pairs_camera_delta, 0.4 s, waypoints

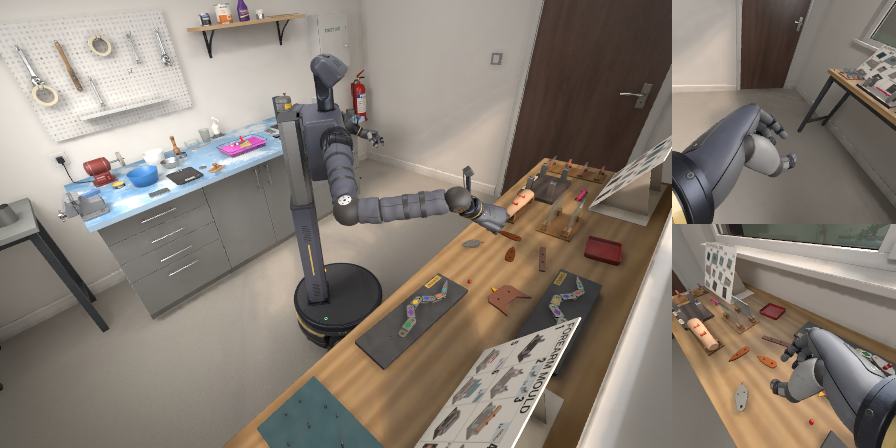R 491 -8 1035, 29 31 91, 93 13 -34, 19, tips 15 23 124, 15 71 126, 6 43 74, -10 40 66, -21 39 60. L 260 -473 1932, 50 84 -22, -82 38 -43, 15, tips 15 -26 124, 15 -68 126, 7 -43 74, -10 -40 66, -21 -39 60. Base. Camera 824, -9 -82 -56

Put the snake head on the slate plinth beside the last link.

R: position x=+0 y=+3 z=-1 rotation rx=+0.1 ry=+0.0 rz=+0.1 thumb thumb_x=+0 thumb_y=-1 thumb_z=+0 index index_x=+0 index_y=+0 index_z=+0 middle middle_x=+0 middle_y=+0 middle_z=-1 ring ring_x=+0 ring_y=+0 ring_z=+0 little little_x=+0 little_y=+0 little_z=+0 | L: position x=+3 y=+0 z=-1 rotation rx=+0.1 ry=-0.1 rz=+0.2 grip=+1 thumb thumb_x=+0 thumb_y=+0 thumb_z=+0 index index_x=+0 index_y=+0 index_z=+0 middle middle_x=+0 middle_y=+0 middle_z=+0 little little_x=+0 little_y=+0 little_z=-1 | base forward=-10 left=+0 turn_left=+1.9
